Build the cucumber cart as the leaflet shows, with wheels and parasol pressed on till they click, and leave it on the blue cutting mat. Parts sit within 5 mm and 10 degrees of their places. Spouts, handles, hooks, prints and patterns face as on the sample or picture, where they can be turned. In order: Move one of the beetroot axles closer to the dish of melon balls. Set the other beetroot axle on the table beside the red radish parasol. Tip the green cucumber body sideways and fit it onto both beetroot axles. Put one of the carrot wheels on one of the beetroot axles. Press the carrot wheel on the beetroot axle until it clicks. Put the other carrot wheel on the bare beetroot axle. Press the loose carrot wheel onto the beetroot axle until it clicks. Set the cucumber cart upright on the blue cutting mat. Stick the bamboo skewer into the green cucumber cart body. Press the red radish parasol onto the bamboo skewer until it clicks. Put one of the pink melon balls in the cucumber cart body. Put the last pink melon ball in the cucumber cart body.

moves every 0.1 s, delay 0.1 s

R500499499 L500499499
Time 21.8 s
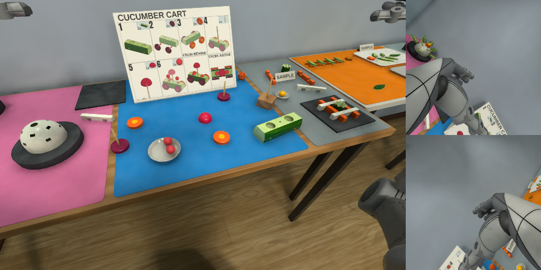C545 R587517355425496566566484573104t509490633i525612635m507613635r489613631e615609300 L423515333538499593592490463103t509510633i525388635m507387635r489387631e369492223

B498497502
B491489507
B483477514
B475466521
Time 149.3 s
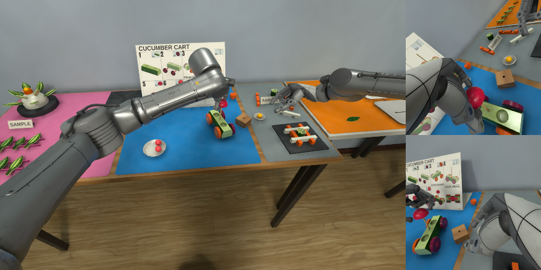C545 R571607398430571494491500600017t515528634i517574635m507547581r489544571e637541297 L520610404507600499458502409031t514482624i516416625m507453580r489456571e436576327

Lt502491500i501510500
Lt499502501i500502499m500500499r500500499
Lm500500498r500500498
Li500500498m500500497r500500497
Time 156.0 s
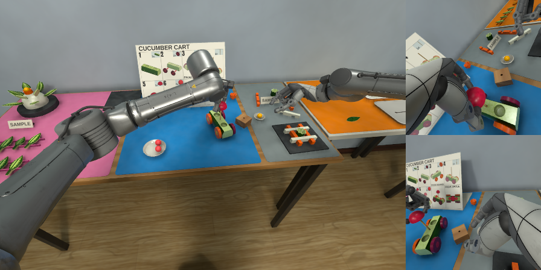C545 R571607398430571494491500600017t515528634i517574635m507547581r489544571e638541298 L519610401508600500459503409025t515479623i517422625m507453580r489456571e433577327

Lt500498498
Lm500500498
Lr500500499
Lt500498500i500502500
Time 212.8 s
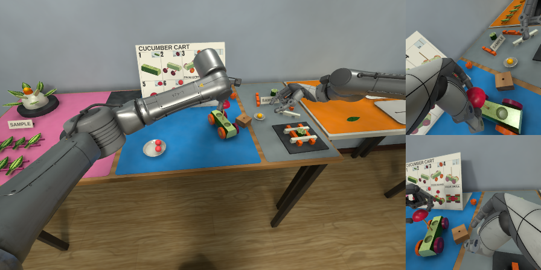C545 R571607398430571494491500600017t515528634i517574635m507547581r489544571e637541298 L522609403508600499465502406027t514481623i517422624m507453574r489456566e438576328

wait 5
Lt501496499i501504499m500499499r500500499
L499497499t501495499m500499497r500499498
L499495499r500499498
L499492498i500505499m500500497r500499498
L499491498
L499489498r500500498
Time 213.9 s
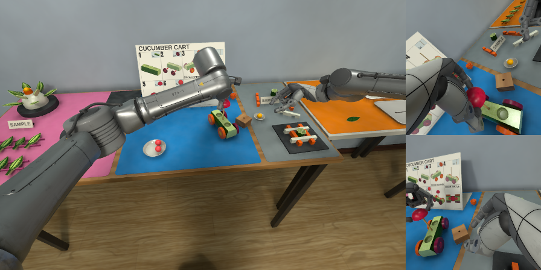C545 R571607398430571494491500600017t515528634i517574635m507547581r489544571e637541297 L522608403508600499465502406027t515480623i517422624m507452571r489455563e438575328

L499489499
L500489499
L500490499
L499492498
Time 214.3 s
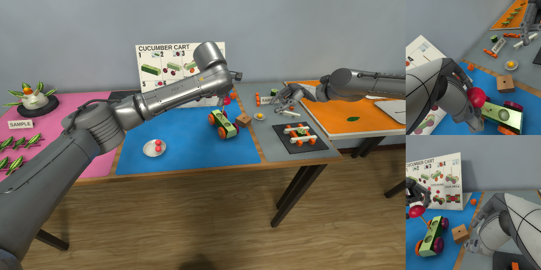C545 R571607398430571494491500600017t515528634i517574635m507547581r489544571e637541297 L522604403508600499465502406027t515480623i517422624m507452570r489455562e438573328

L499494498
hold
hold
hold
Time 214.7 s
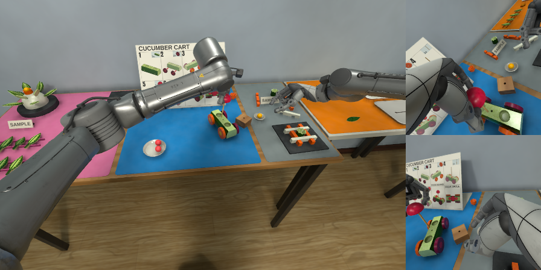C545 R571607398430571494491500600017t515528634i517574635m507547581r489544571e638541297 L522602403508600499465502406027t515480623i517422624m507452570r489455562e438572329

hold
L499500499500500499500
L498501499500500497500
L498502499499500496500
L498502499499500496500
L499502498499500497500
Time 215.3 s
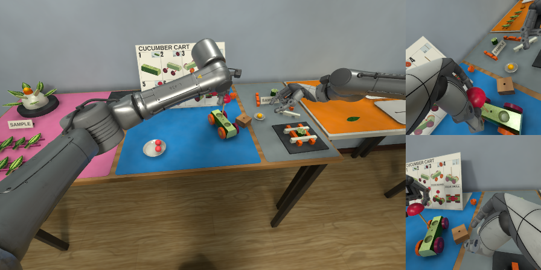C545 R571607398430571494491500600017t515528634i517574635m507547581r489544571e637541298 L522603403511599499465503406027t515480623i517422624m507452570r489455562e437574328

L499502498500500497500
L500501499500500498500
L499500499
hold
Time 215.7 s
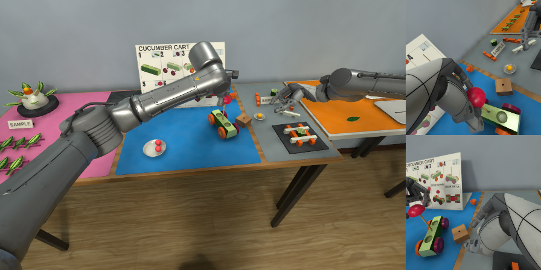C545 R571607398430571494491500600017t515528634i517574635m507547581r489544571e638541298 L522604403514599498465503406027t515480623i517422624m507452570r489455562e436575328

hold
L499499498500500499500
hold
hold
L500500499
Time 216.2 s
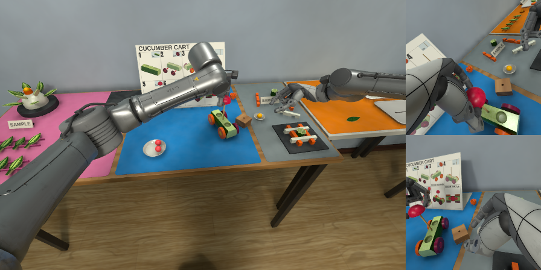C545 R571607398430571494491500600017t515528634i517574635m507547581r489544571e637541297 L523604403515599498465503406027t515480623i517422624m507452570r489455562e436576328

L500501499499500499500
L499502498
L498502498500500500500
L498502499
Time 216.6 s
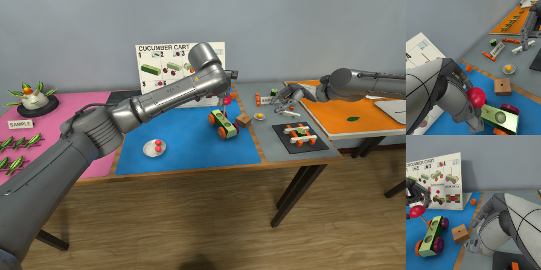C545 R571607398430571494491500600017t515528634i517574635m507547581r489544571e637541297 L523605403516599497465503406027t515480623i517422624m507452570r489455562e436576327

L499501499
hold
hold
hold
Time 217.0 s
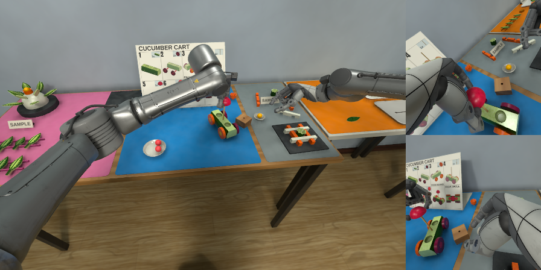C545 R571607398430571494491500600017t515528634i517574635m507547581r489544571e637541297 L523606403515599497465503406027t515480623i517422624m507452570r489455562e436577327

L499500499
hold
L499502498
L499502498
L499502499
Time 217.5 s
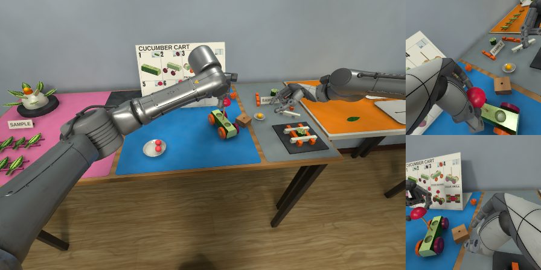C545 R571607398430571494491500600017t515528634i517574635m507547581r489544571e637541297 L523607403515599497465503406027t515480623i517422624m507452570r489455562e436577327

L499501499
hold
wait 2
L499500499
L499501499e502498501
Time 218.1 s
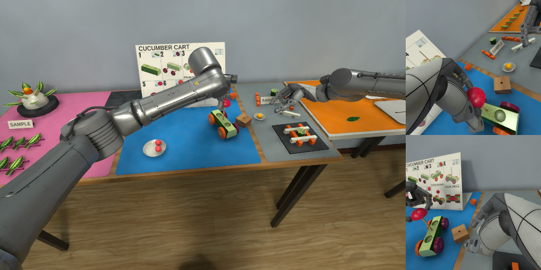C545 R571607398430571494491500600017t515528634i517574635m507547581r489544571e637541297 L523608403515599497465503406027t515480623i517422624m507452570r489455562e436578327

L500503499e501498500
L499503499
L499502498
L499501498
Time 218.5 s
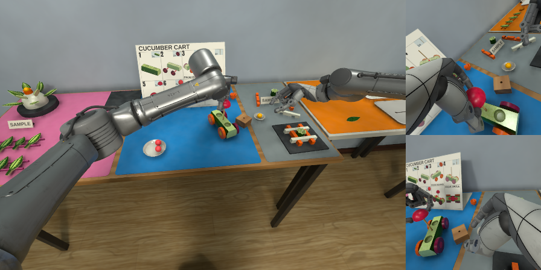C545 R571607398430571494491500600017t515528634i517574635m507547581r489544571e638541297 L523609403515599497465503406027t515480623i517422624m507452570r489455562e436577327

hold
L499500499
hold
hold
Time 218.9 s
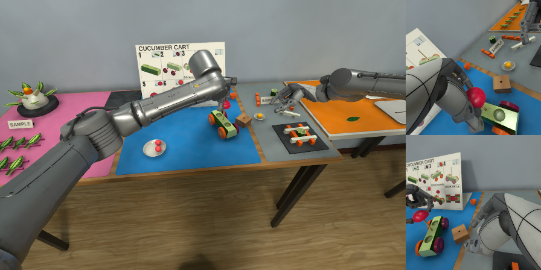C545 R571607398430571494491500600017t515528634i517574635m507547581r489544571e637541297 L523610403515599497465503406027t515480623i517422624m507452570r489455562e436578327

hold
Lt501497499i500503499r500500501
L499499498t501498500m500500501
Lt501499500i500502500m500500502r500500502
L499499498501500500500m500500503r500501503
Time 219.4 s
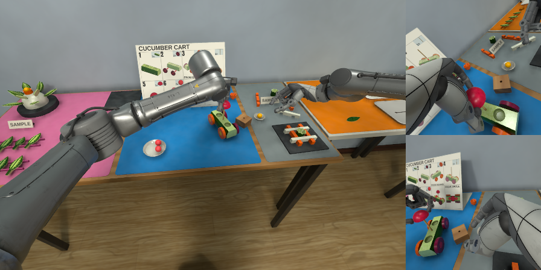C545 R571607398430571494491500600017t515528634i517574635m507547581r489544571e637541298 L523610403516599497465503406027t514481623i517422624m507452570r489455562e436578327

Lm500500503r500501503
Lt500499500m500501503r500501503
Lm500501503
Lr500500502
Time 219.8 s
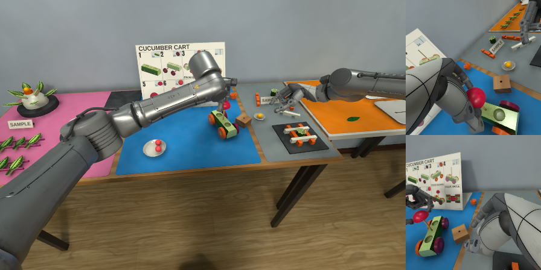C545 R571607398430571494491500600017t515528634i517574635m507547581r489544571e638541298 L523610403515599498465504406027t514481623i517422624m507453574r489456566e435578327

hold
Lm500500501
Lr500500501
hold
hold
hold
Lm500500501
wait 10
L500499499
L500499499500500501500
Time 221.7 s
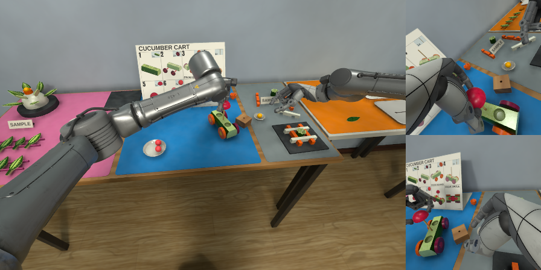C545 R571607398430571494491500600017t515528634i517574635m507547581r489544571e637541298 L523610403515599498465504406027t514481623i517422624m507453577r489456568e435578327

hold
L500499498t500499500i500501500
Lt500499500
L499499498t500500501i500499500
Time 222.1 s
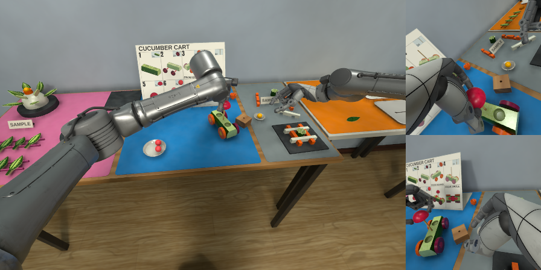C545 R571607398430571494491500600017t515528634i517574635m507547581r489544571e637541298 L523610403514599498465503406028t514482623i517422624m507453577r489456568e436578327

Lt500501501
Lt500501502i500499500
Lt500502502i500499500
Lt499503504i499497500
Lt498509506i499492504m500500501r500500501
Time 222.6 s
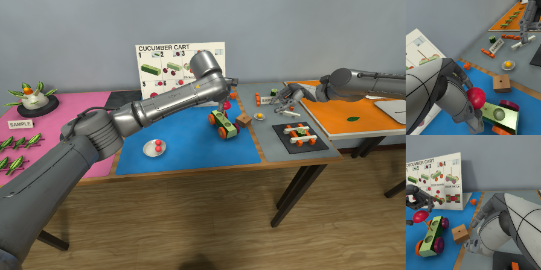C545 R571607398430571494491500600017t515528634i517574635m507547581r489544571e637541298 L523610403514599498465503406030t514484625i517420624m507453577r489456568e436578327

Lt498508506i499490507m500500502r500501502
L499498498t499503502i500493505
Lm500500502r500500502
Lt501498498r500500501
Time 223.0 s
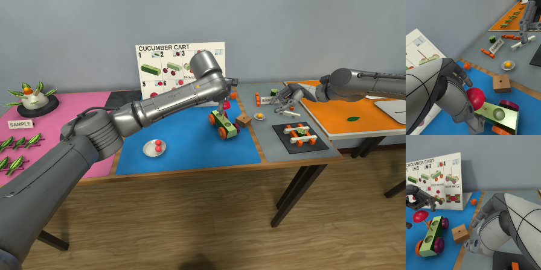C545 R571607398430571494491500600017t515528634i517574635m507547581r489544571e637541298 L523610402514599498465503406042t512490631i516410630m507453579r489457570e436578327

Lt500498498r500500501
L499498498
L499496498
L499492498
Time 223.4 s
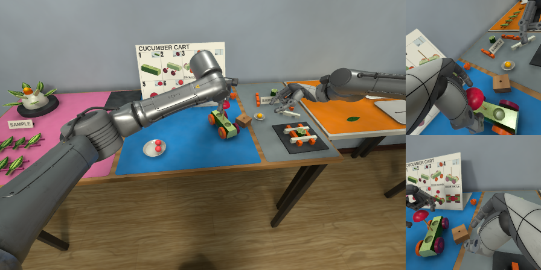C545 R571607398430571494491500600017t515528634i517574635m507547581r489544571e637541298 L523610402514599498465503406040t513488629i516410630m507453580r489457571e436578327

L499486498
L499479498
L499475498
L499479498
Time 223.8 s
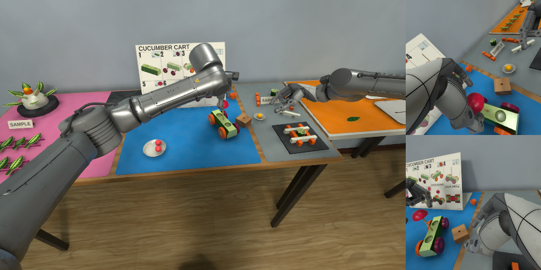C545 R571607398430571494491500600017t515528634i517574635m507547581r489544571e638541297 L523604402515599498465503406040t513488629i516410630m507453580r489457571e436576328

L499485499
L498492499
hold
L499499499
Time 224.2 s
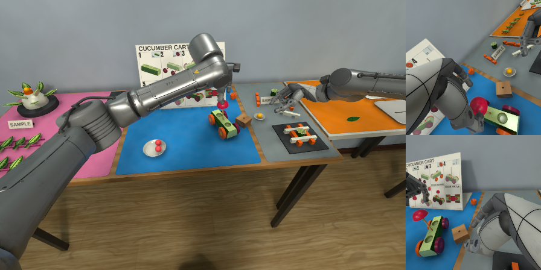C545 R571607398430571494491500600017t515528634i517574635m507547581r489544571e637541298 L523599402514599498465503406040t513488629i516410630m507453580r489457571e436572328

hold
hold
hold
hold
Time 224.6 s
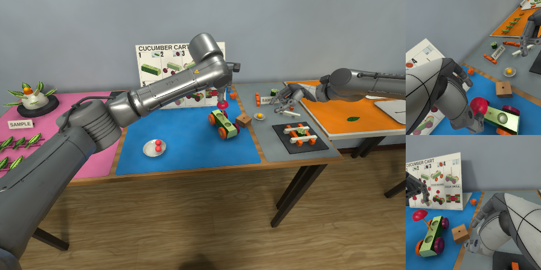C545 R571607398430571494491500600017t515528634i517574635m507547581r489544571e637541298 L523599402514599498465503406040t513488629i516410630m507453580r489457571e436572328

hold
hold
hold
hold
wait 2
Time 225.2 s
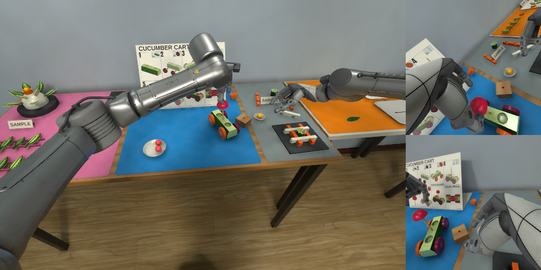C545 R571607398430571494491500600017t515528634i517574635m507547581r489544571e637541297 L523599402514599498465503406040t513488629i516410630m507453580r489457571e436572328

hold
Re500509502
Re503517498
Re504523498
Re504525497
Re504528498
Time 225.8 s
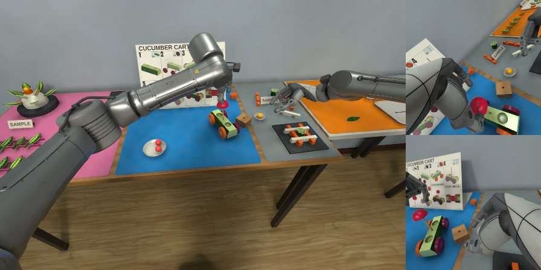C545 R571607398430571494491500600017t515528634i517574635m507547581r489544571e639545296 L523599402514599498465503406040t513488629i516410630m507453580r489457571e436572328

Re502529497 Le503501500
R498499499e502530496
Re500526498
hold
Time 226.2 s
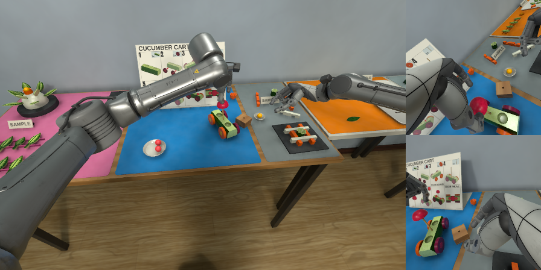C545 R571606398430571494491500600017t515528634i517574635m507547581r489544571e641555294 L523598402515599498465503406040t513488629i516410630m507453580r489457571e436572329

hold
hold
R499498499
hold
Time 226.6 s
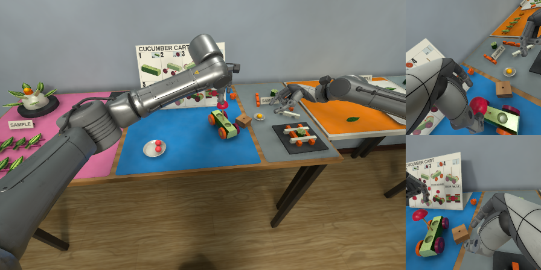C545 R571608398430571494491500600017t515528634i517574635m507547581r489544571e641559293 L523599402514599498465503406040t513488629i516410630m507453580r489457571e436573328

R494499497500501500500 L494498497500501499500
R487501494500502500500 L486498495499502498500
R474503491500505499500 L473498491498503495500
R462506487500508499500 L462497488498505492500
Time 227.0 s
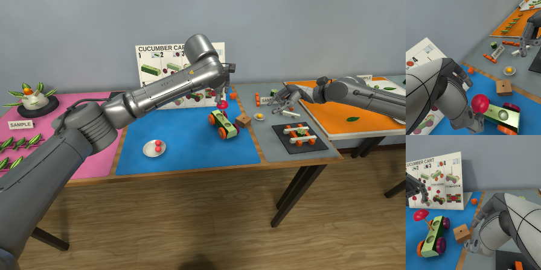C545 R568608397430571495493500600017t515528634i517574635m507547581r489544571e641559293 L519599401516599497463503407040t513488629i516410630m507453580r489457571e433573328

R451507482500509500500 L452498486497506490500
R447508480500509500500 L449501485497506490500e448514484
R447509481500510500500 L449504484496506490500
R449509483500511500500 L449508484496507490500
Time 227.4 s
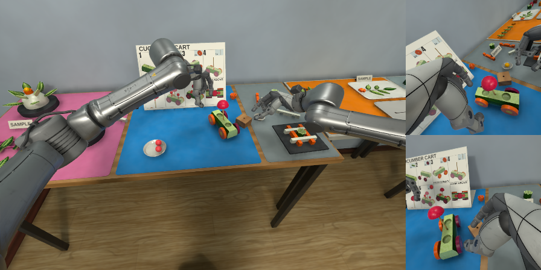C545 R550611391431572503506500600017t515528634i517574635m507547581r489544571e640565294 L502598396528596492457505410040t513488629i516410630m507453580r489457571e414579323

R448508483501511501500 L448510484496507489500
R448508482501511500500 L448511484496507489500
R448508482500511500500 L449511484496507489500
R448508482500511500500e458542521 L449511485496507490500
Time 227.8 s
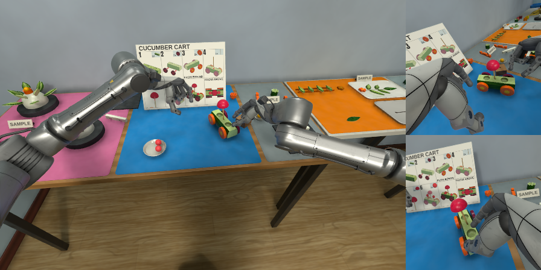C545 R529614385432572515521500598017t515528634i517574635m507547581r489544571e631586298 L482602389541590484450508414040t513488629i516410630m507453580r489457571e395585312

R447508482500510500500e454538522 L450512485496507490500
R447508483500510499500e449535522 L450512485497507490500
R448509482500510499500e445533520 L451515485497507489500
R448508482500510499500e441530518 L451517485496507490500
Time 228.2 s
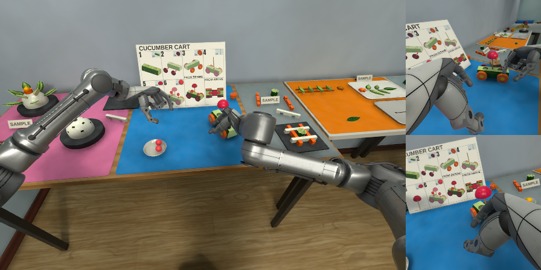C545 R508618378435572524536500593017t515528634i517574635m507547581r489544571e613603307 L463607383551583476443512419040t513488629i516410630m507453580r489457571e383590301

R448509482500510500500e439526516 L454520486496506491500
R448509483500510500500e437522513 L458520487497506491500
R449508483500510499500e435519510 L467518489497505493500
R449508482500511499500e433516507 L477512492498504495500
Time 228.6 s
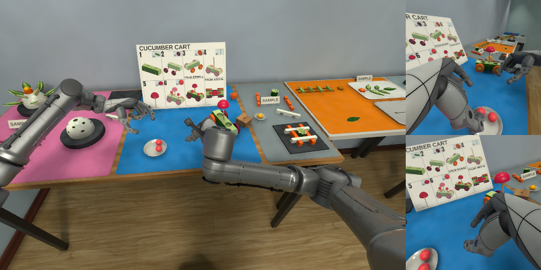C545 R487622372440572534549500587017t515528634i517574635m507547581r489544571e590614313 L445615378560574468438517423040t513488629i516410630m507453580r489457571e377595292

R451508483500510499500e436512504 L488506495
R453508484500510500500e439508500
R463506487500508500500e451504498 L501499499
R474503490500505500500
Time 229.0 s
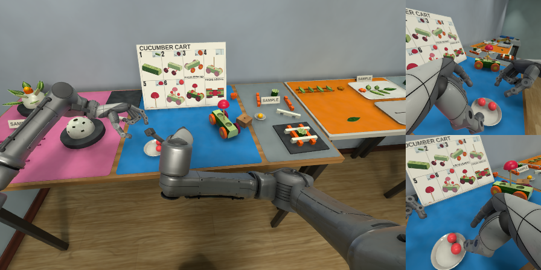C545 R468625366446573542561500579017t515527634i517574635m507547581r489544571e564619315 L440618376561571466437518424040t513488629i516410630m507453580r489457571e376596290

R487502494500503500500 L502499499500500500500
R496500497500501500500
hold
hold
